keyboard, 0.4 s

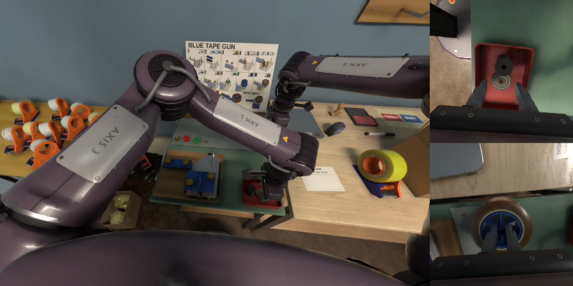R 251 475 430, 0 100 0, -10 0 -100, 15. L 180 537 181, 0 100 0, 9 0 100, 51. Base. Head 6 53. Camera 1438, 0 80 60, 100 0 0

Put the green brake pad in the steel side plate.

R> x6 L> a17 r75 w16
